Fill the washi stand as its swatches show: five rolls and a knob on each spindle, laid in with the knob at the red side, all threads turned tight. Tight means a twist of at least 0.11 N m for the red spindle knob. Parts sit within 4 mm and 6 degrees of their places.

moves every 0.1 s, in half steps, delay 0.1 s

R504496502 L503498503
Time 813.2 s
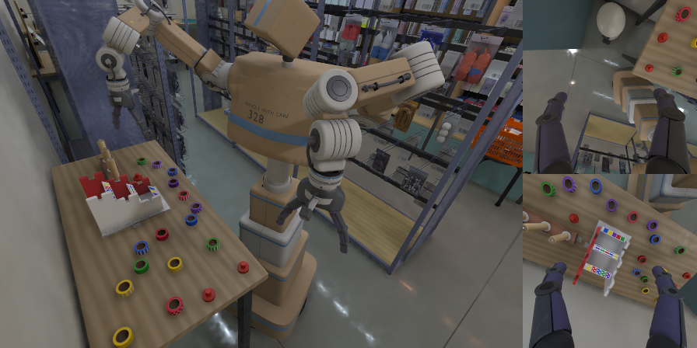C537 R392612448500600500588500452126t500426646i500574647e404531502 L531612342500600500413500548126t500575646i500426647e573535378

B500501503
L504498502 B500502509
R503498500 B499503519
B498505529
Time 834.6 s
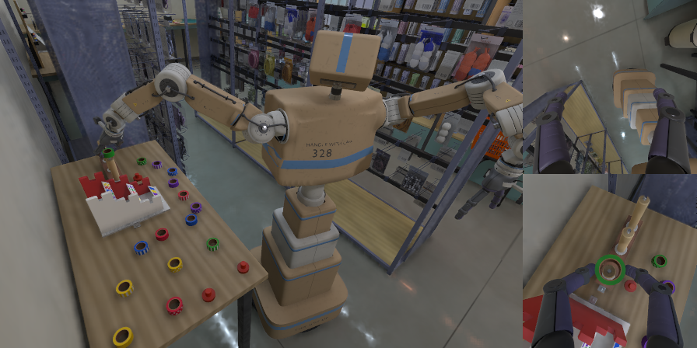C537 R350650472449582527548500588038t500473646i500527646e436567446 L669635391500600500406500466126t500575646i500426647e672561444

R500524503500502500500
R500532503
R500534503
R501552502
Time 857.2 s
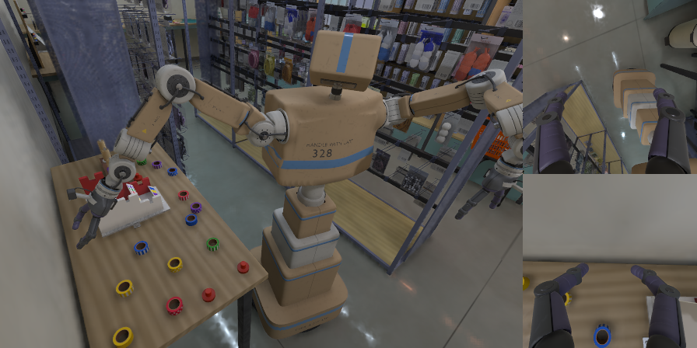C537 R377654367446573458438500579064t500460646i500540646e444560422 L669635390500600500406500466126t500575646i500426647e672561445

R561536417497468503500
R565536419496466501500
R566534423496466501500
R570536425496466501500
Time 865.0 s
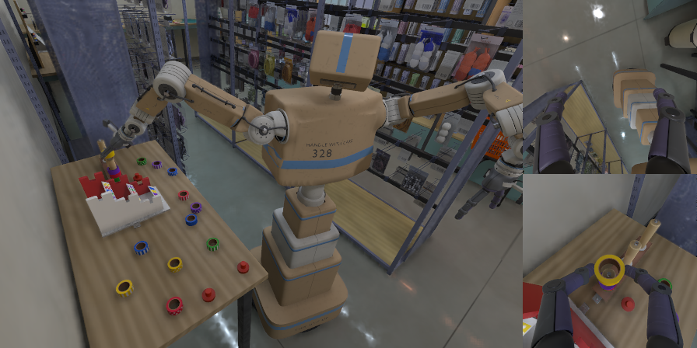C537 R350651473428567517524500597038t500472646i500526646e437565441 L669635391500600500406500466126t500575646i500426647e672561444

hold
R501508504
R500520503
R500526503500502503500
R500528503
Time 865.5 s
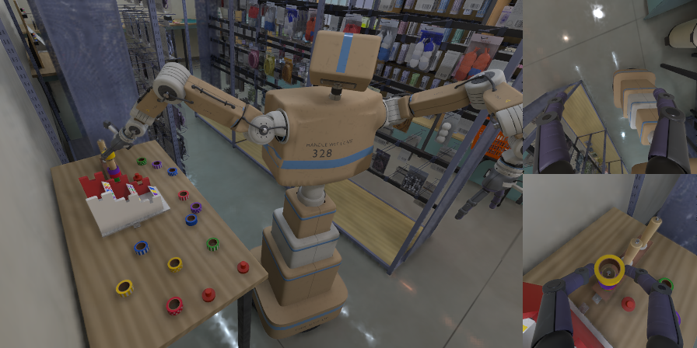C537 R350653473428567517523500597038t500472646i500526646e436567441 L669635391500600500406500466126t500575646i500426647e672561444

R503536503500500500500
R501542502
R503546503e486530514
R501536502e490520529
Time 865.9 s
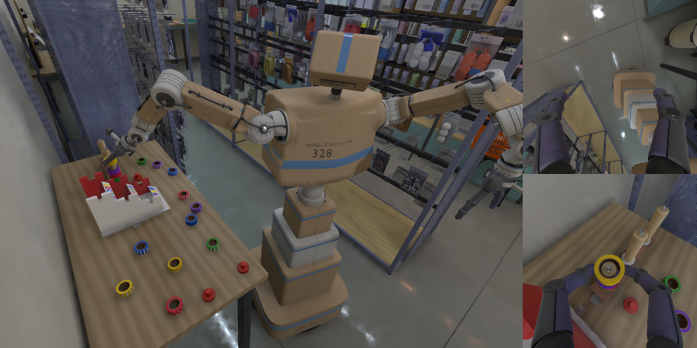C537 R350661473428567518524500597038t500472646i500526646e434572441 L669635391500600500406500466126t500575646i500426647e672561444

R503520503e497510524
hold
hold
hold
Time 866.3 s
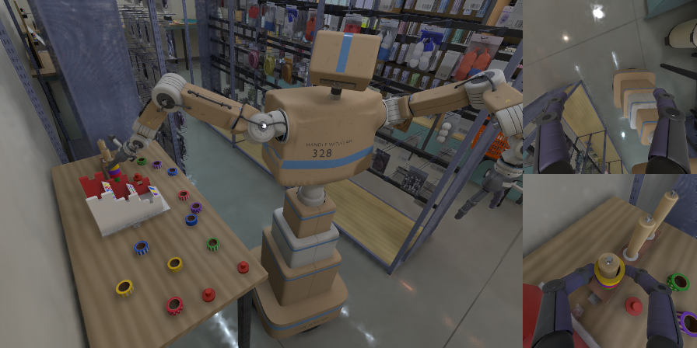C537 R350666473428567518524500597038t500472646i500526646e433575446 L669635391500600500406500466126t500575646i500426647e672561444

Rt500509498i500489498
R500496503t500503499i500496499e502498512
R500494503t500499500i500501500e503494516
R501488504t500496500i500503500e503492513
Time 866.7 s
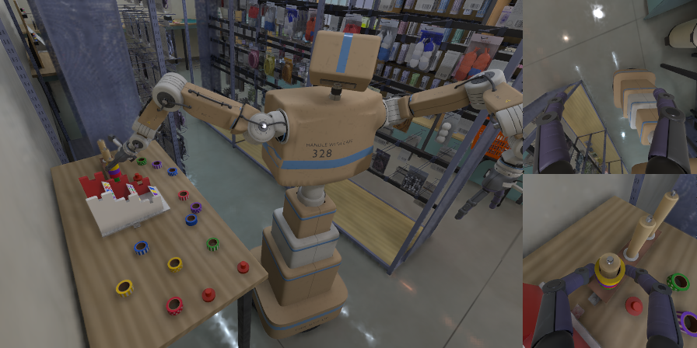C537 R350666473428567518524500597040t500472646i500528646e433575447 L669635390500600500406500466126t500575646i500426647e672561444

R501472502t500495500i500504500e508480506
R504456499t500488500i500512500
R514434488500504500500t500491500i500510500
R529420473499506498500
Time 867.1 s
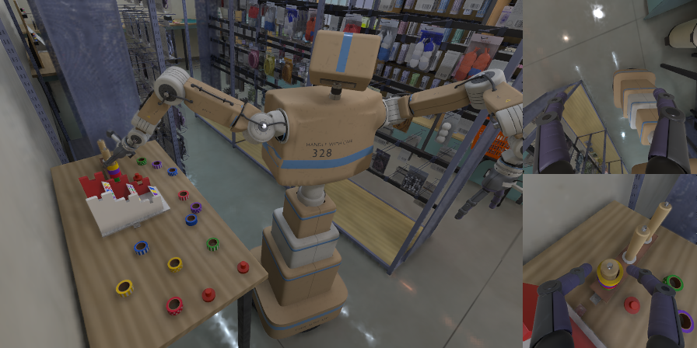C537 R350660472428567518524500597057t500462646i500535647e435570448 L669635391500600500406500466126t500575646i500426647e672561444

R550432450499508496500
R567450433498512494500e546438437
R576470426496516493500e547450434
R581484426496516493500
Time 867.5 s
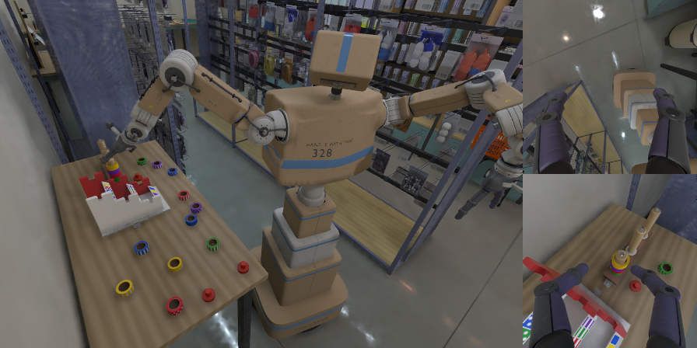C537 R361647460431569523532500595064t500459646i500539646e443556439 L669635390500600500406500466126t500575646i500426647e672561444

R585500431496516493500
R588512436496516493500
R590518440496516493500
R593522443496518493500e523492459
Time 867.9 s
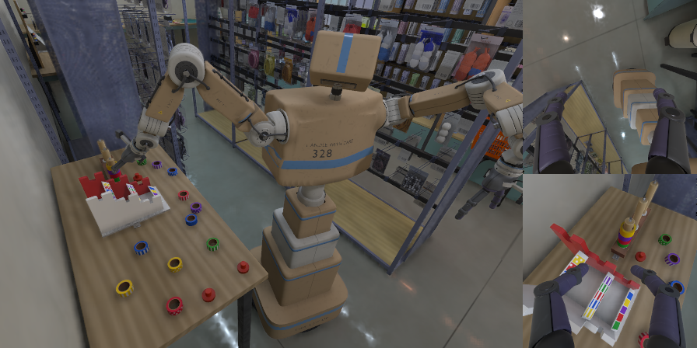C537 R379648445437573529542501591064t500459646i500540646e452549427 L669635390500600500406500466126t500575646i500426647e672561445

R598522446496518493500e522496464
R599522450496518493500
R597530457496516493500
R594540463496516493500e502518462
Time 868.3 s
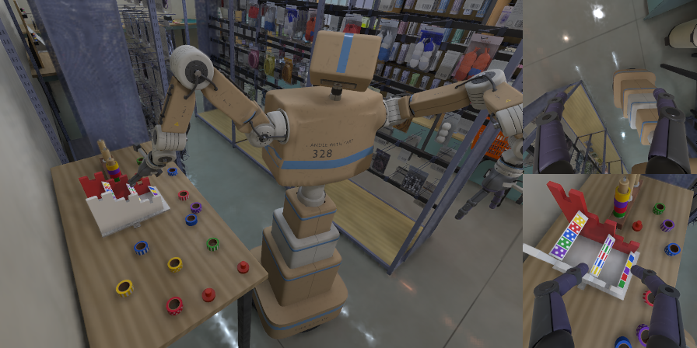C537 R399653433445576534553500585064t500459646i500540646e457548419 L669635390500600500406500466126t500575646i500426647e672561445

R594548468496516493500e476532478
R593552471496514495500e466544479
R593554474496514495500e476550460
R594554478496514495500
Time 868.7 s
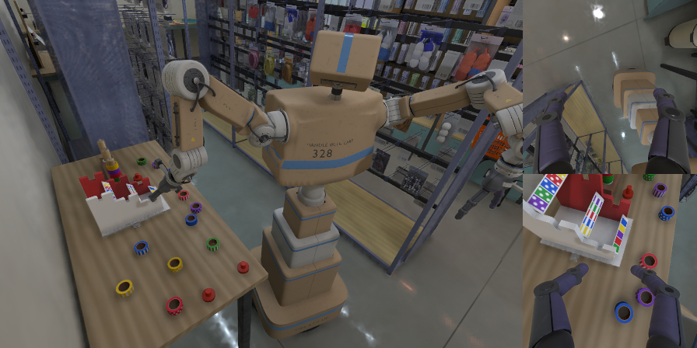C537 R419664426451579538561500579064t500459646i500540646e454554413 L669635391500600500406500466126t500575646i500426647e672561445

R591554484495514494500
R582554486495512494500
R560546491496508495500
R539534496497506497500
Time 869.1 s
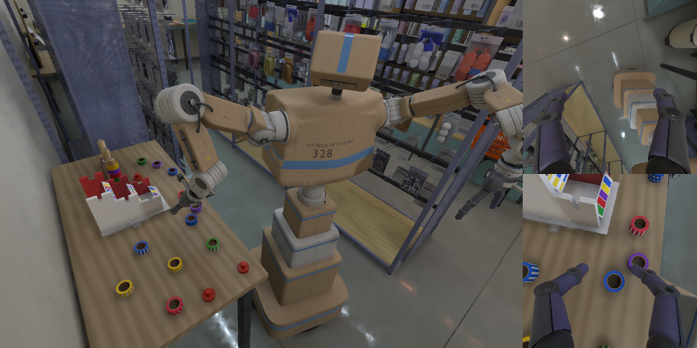C537 R437675422457581540568500573064t500459646i500540646e452566402 L669635390500600500406500466126t500575646i500426647e672561445

R517518499
R507506499
hold
hold
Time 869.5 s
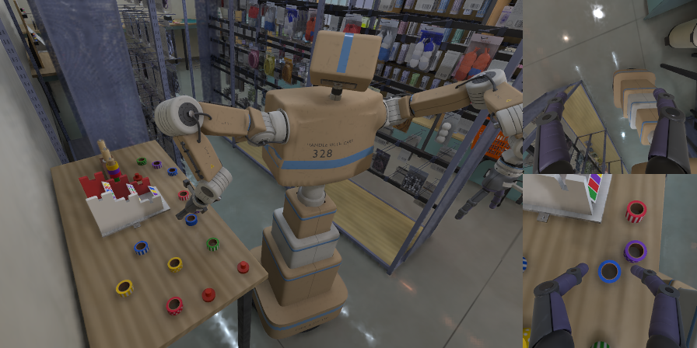C537 R440679421459582540569500572064t500459646i500540646e451572398 L669635390500600500406500466126t500575646i500426647e672561445

hold
R500510503t500505500i500495500
R501524502
R503536503t500505500i500495500
R501540502t500505500i500495500
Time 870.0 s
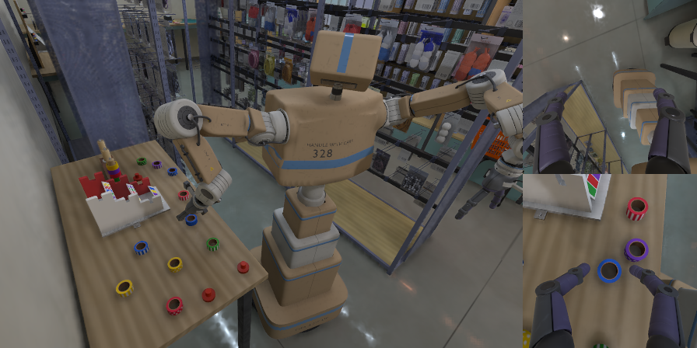C537 R441682421459582540569500572057t500463646i500537646e450575397 L669635390500600500406500466126t500575646i500426647e672561445

R500530503i500495500
R500520503t500504500i500495500
Rt500504500i500495500
R503500503t500504500i500495500
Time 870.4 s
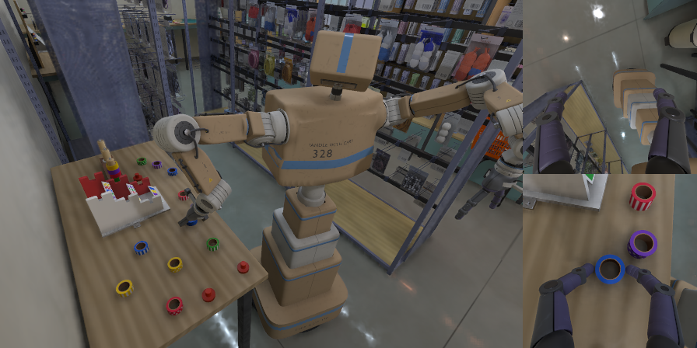C537 R440689421459582540570500572047t500468646i500531647e449582395 L669635390500600500406500466126t500575646i500426647e672561445

Rt500504500i500495500
Rt500501500i500498499
R498494501t500505499i500491498
R493478501t500509498i500485496
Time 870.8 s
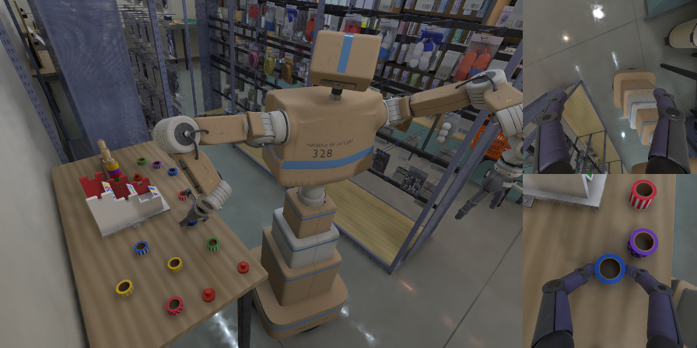C537 R441690421459582540569500572041t500471646i500528647e449583395 L669635390500600500406500466126t500575646i500426647e672561445

R482458500500498500500t500511497i500484495e507452515
R459438498500496500500t500512497i500484495e507426530
R435426497500496500500e509412548
R418424499500496500500i500484496e511416553
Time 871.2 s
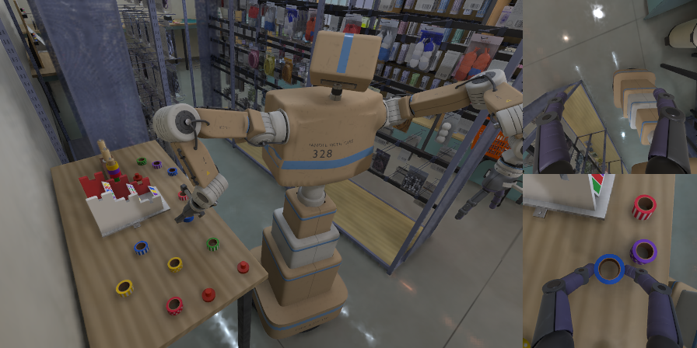C537 R436682421458582539568500573039t500471646i500526646e449574399 L669635390500600500406500466126t500575646i500426647e672561445

R409424501500494500500
R409422504501494502500
R411422510501494502500
R411422515500494503500
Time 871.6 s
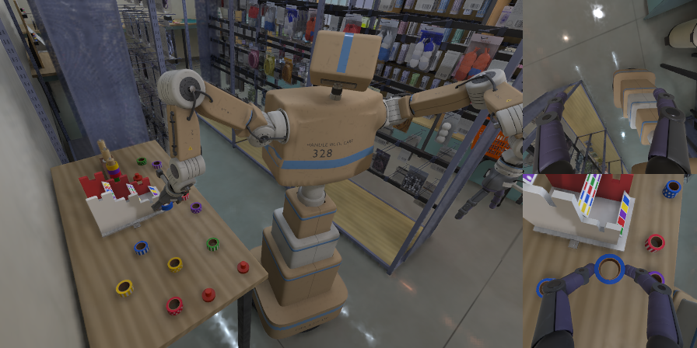C537 R418667420457582538566500575039t500472646i500527646e452557411 L669635391500600500406500466126t500575646i500426647e672561445

R412428519500494503500
R405436527501492502500
R401448534500492500500
R400460545500492500500
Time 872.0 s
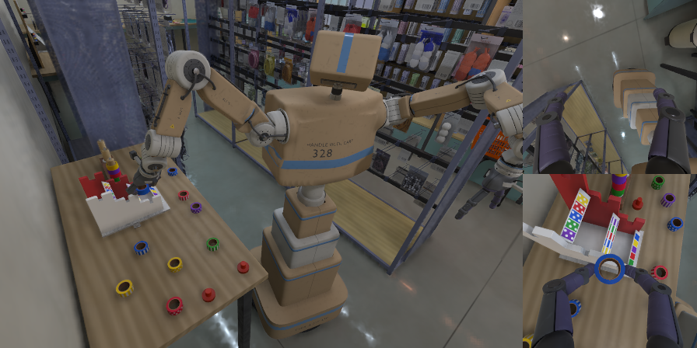C537 R399653424455582536562500578039t500472646i500527646e454550421 L669635391500600500406500466126t500575646i500426647e672561445

R402466554501492502500
R407472563500490503500
R413474571500490503500
R418478580500492503500
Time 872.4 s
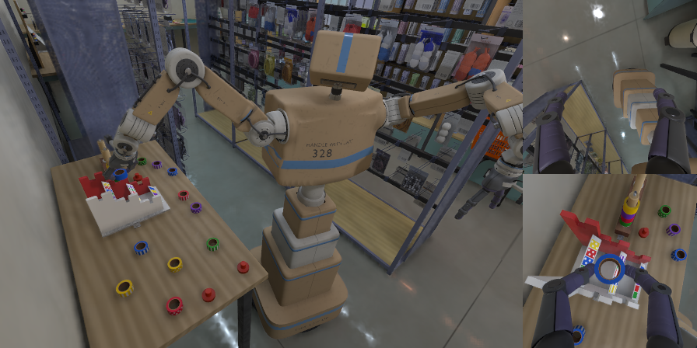C537 R378646435454582533558500582038t500472646i500527646e450551428 L669635390500600500406500466126t500575646i500426647e672561445

R425486584500492503500
R428498592500492500500
R434510595500492500500
R441520594500492503500
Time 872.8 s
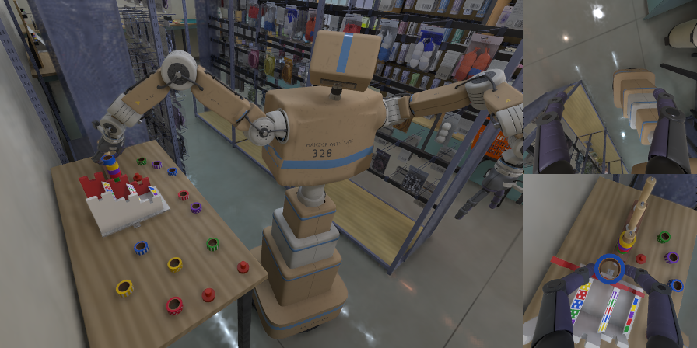C537 R361643452452582530553500585038t500472646i500527646e444556437 L669635391500600500406500466126t500575646i500426647e672561445

R451524588500492503500
R467526567
R482524541
R494516521
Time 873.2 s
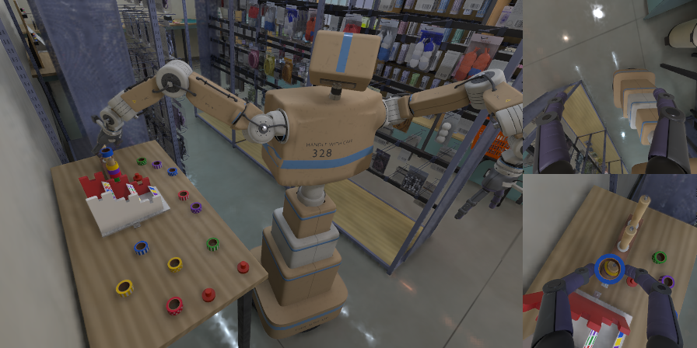C537 R351648470450582528549500587038t500472646i500527646e437565446 L669635391500600500406500466126t500575646i500426647e672561444

R498506510
hold
R503498503500498500500
hold
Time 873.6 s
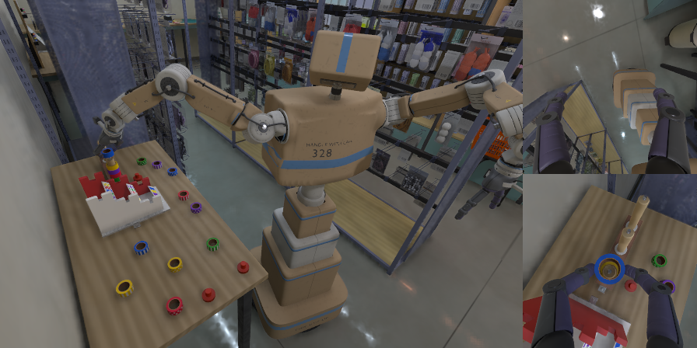C537 R349650472450582528549500587038t500472646i500527646e436567448 L669635390500600500406500466126t500575646i500426647e672561444

hold
R501510502
R501524502500502500500
R501532502
